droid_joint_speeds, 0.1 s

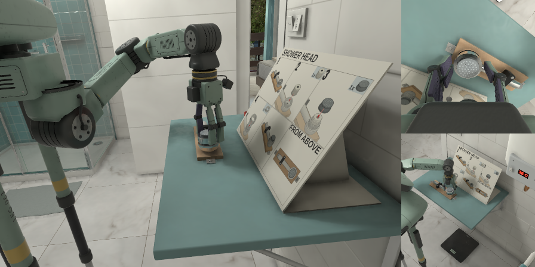R joints -65 111 70 122 62 95 -85, 592 -17 64, 0 0 -100, -39 92 0, 68. Torso joints 525. Camera 483 -644 327, 13 92 -38, 98 -17 -6

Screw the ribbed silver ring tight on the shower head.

[-0.01, -0.02, 0.00, 0.01, 0.02, -0.02, -2.06, 0.43, 0.002]
